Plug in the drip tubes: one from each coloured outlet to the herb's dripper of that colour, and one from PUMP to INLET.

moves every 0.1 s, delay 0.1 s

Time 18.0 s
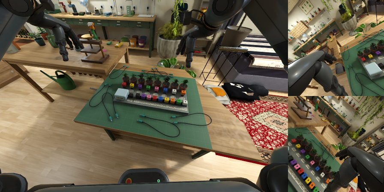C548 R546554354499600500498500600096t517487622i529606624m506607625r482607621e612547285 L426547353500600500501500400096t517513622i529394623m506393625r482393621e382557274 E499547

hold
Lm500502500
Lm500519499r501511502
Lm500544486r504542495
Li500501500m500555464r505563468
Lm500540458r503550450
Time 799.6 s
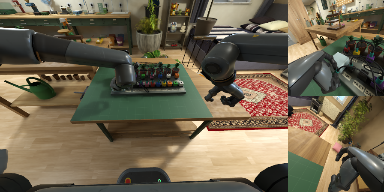C548 R583588318500600500598500482028t517516608i527577609m506544575r487540567e615517260 L472603357522589540591495459000t517466607i525443609m506455563r486457556e413521296 E499547

L513496507515493491500
L512497507515494492500
L512498507516494492500e514502508
L512498507516493492500
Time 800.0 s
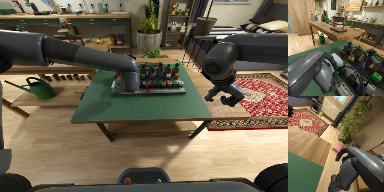C548 R583588318500600500598500482028t517516608i527577609m506544575r487540567e615517260 L478601361528574562594492467000t517466607i525443609m506455563r486457556e418523299 E499547

L512498507515493493500
L510498506513494495500
L507499504509496497500
L503499502
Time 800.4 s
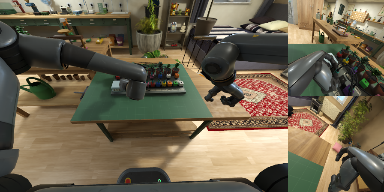C548 R583588318500600500598500482028t517516608i527577609m506544575r487540567e615517260 L483599364528557578596489474000t517466607i525443609m506455563r486457556e424525303 E499547

hold
hold
L500500500
L503502507502500500500
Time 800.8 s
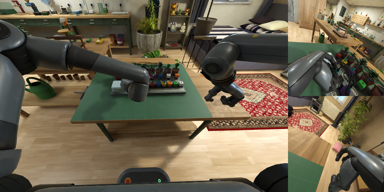C548 R583588318500600500598500482028t517516608i527577609m506544575r487540567e615517260 L483599365527555579596489474000t517466607i525443609m506455563r486457556e425525303 E499547

L509505523504501502500
L512508530505502503500
L508509519503502502500i499508495
L502507505501501501500t501492497i499510493
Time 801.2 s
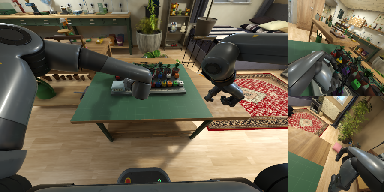C548 R583588318500600500598500482028t517516608i527577609m506544575r487540567e615517259 L487602374527551581596493472000t517466607i525443609m506455563r486457556e430529306 E499547

Lt501490496i499510494
Lt501493497i499508496
L500501500
hold
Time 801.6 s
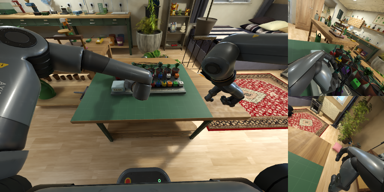C548 R583588318500600500598500482028t517516608i527577609m506544575r487540567e615517260 L487603374527551581596494472000t516466607i525444609m506455563r486457556e431530306 E499547

hold
L500496498
L500494497
L500497498
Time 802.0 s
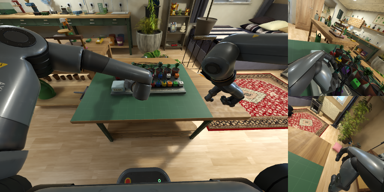C548 R583588318500600500598500482028t517516608i527577609m506544575r487540567e615517260 L487602373528551581596493472000t516466607i525444609m506455563r486457556e430529306 E499547

L500502500
L500506501
L500507500
L500507499
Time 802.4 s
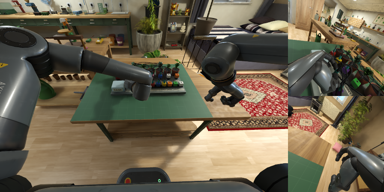C548 R583588318500600500598500482028t517516608i527577609m506544575r487540567e615517260 L487604373528551581596493472000t516466607i525444609m506455563r486457556e431530306 E499547

L500506500
L499504500
L499503501
L499503501
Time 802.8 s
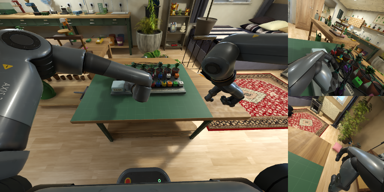C548 R583588318500600500598500482028t517516608i527577609m506544575r487540567e615517260 L487605373527551581596494472000t516466607i525444609m506455563r486457556e431531307 E499547

L499503501
Lt502492497i499509495
L499502500t502490496i499510494
Lt502488495i499512493
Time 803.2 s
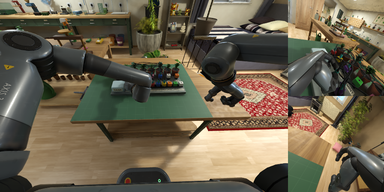C548 R583588318500600500598500482028t517516608i527577609m506544575r487540567e615517260 L486606374527551582596494472000t516466607i525444609m506455563r486457556e431532307 E499547

Lt503487494i499513491
Lt504483491i499517488m500500501
L499505500t505474485i498524481
L499507500t506473483i498526479
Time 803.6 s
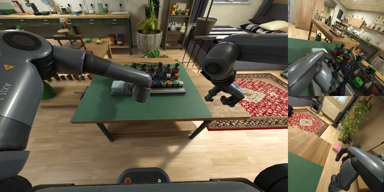C548 R583588318500600500598500482028t517516608i527577609m506544575r487540567e615517260 L487606374528551582596494472000t516465607i525444609m506455564r486457556e431532307 E499547

L499507500t506472483i498526478
Lt508472482i498526477
Li498526477
Lt509472482
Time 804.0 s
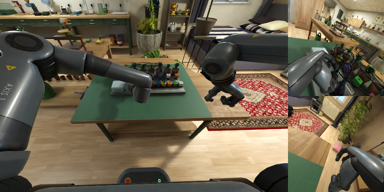C548 R583588318500600500598500482028t517516608i527577609m506544575r487540567e615517260 L487606374528550582596493472000t513464606i525445610m506455564r486457556e431532307 E499547

hold
L496506500
L496508501
L495511501
L494513501
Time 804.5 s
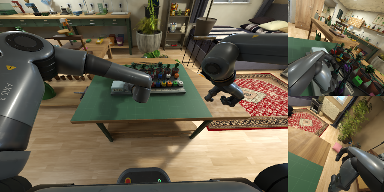C548 R583588318500600500598500482028t517516608i527577609m506544575r487540567e615517260 L487607374528550582596493471000t513464607i525445610m506455564r486457556e431533308 E499547

L494515501
L494517501
L494518500
hold
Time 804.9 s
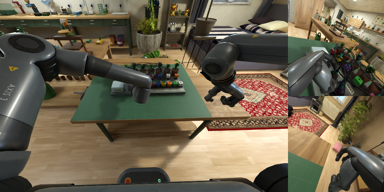C548 R583588318500600500598501482028t517516608i527577609m506544575r487540567e615517261 L486607375528549582596494471000t514464606i525445610m506455564r486457556e431533308 E499547

hold
hold
L495511500
L497505500
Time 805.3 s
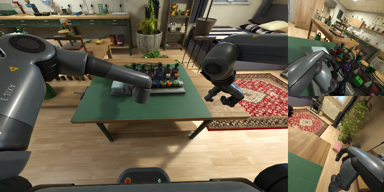C548 R583588318500600500598500482028t517516608i527577609m506544575r487540567e615517261 L486607375528550582596493471000t514464607i525445610m506455564r486457556e431533308 E499547

L497504500
hold
hold
hold
L498502500498497499500t509473483i498525479m500500499
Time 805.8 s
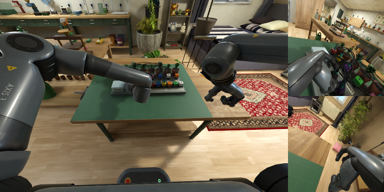C548 R583588318500600500598500482028t517516608i527577609m506544575r487540567e615517260 L487607374528551582596493472000t513464607i525446610m506455564r486457556e431533307 E499547

L499500500497494497500t508477487i498522483
L499500500496493496500t507480490i498519486
L499501500496493496500t507483492i499516489
L499501500496493496500t507485493i499515490
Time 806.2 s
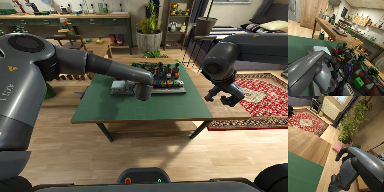C548 R583588318500600500598500482028t517516608i527577609m506544575r487540567e615517260 L487607374524553581597487480000t512464607i525446610m506455563r486457556e432534308 E499547

L499501500496493496500t507486494i499513491
Lt507487494
L499501500499498499500t506488495i499512492
hold
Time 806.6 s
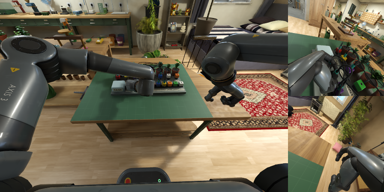C548 R583588318500600500598500482028t517516608i527577609m506544575r487540567e615517260 L487607374520556581598482488000t512465607i525446610m506455563r486457556e432535308 E499547

Li499511492
Lt506489496i499511493
Lt506492497i500507495m500501503r500501502
Lt505499499i500498497m500502507r500503506
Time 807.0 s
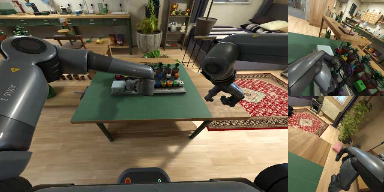C548 R583588318500600500598500482028t517516608i527577609m506544575r487540567e615517260 L487607374520556581598482489000t513465607i525446610m506455564r486457557e432535308 E499547

Lt505504500i501493498m500499508r500501506
Lt504505500i501493499m500499507r500501506
Lt502505501i500494500m500500506r500500505
Lt501504501r500501504
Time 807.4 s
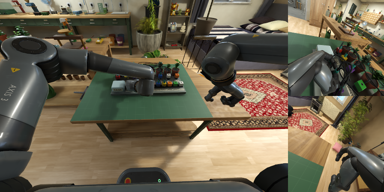C548 R583588318500600500598500482028t517516608i527577609m506544575r487540567e615517260 L487607374520556581598482489005t518469607i525439608m506456573r487459565e432535308 E499547

Li500497501
hold
hold
L499500501
hold
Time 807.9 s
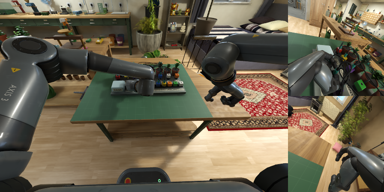C548 R583588318500600500598500482028t517516608i527577609m506544575r487540567e615517260 L487607374520556581598482489007t518471608i525437609m506456575r487460567e432535308 E499547

L499500500t500500501i500498501
L499498499501500502500t500499500
L499497499501500504500
L500497499
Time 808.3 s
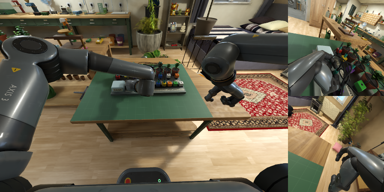C548 R583588318500600500598500482028t517516608i527577609m506544575r487540567e615517260 L487606374518556581598485489007t518470608i525437609m506456575r487460567e433534308 E499547

hold
Li500501500
Lt500497498i500504498m500500499r500500499
Lt500493497i499507496m500500497r500500497
L500499500500499499500t501488495i499511494
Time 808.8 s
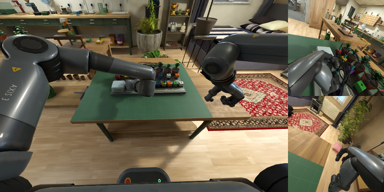C548 R583588318500600500598500482028t517516608i527577609m506544575r487540567e615517260 L487606373518556581598485489004t518468607i525439608m506456575r487460566e433534308 E499547

L500499501499499497500t502486494i499512493m500500497r500500497
L499499501499499498500t502487494i499512494m500500497r500500497
Lm500500497r500500497
Lt503486493i499513493m500500497r500500497
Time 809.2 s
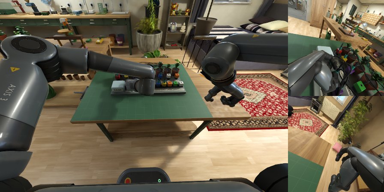C548 R583588318500600500598500482028t517516608i527577609m506544575r487540567e615517260 L486606374518556581598483490000t517465606i525442607m506456571r487460563e433534308 E499547

Lt503485493i499514493m500500497r500500497
Lt504482490i499517490m500500497
L500501500t505474484i498523483m500500497r500499498
L501501499t506473482i498524481m500500497
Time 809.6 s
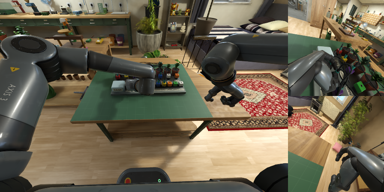C548 R583588318500600500598500482028t517516608i527577609m506544575r487540567e615517260 L486606374518556581598483490000t517465607i525442608m506456567r487460559e433534308 E499547

Lt506472481i498525480m500499498r500499499
L500502500m500499498r500499499
L499505499r500499499
L499508499
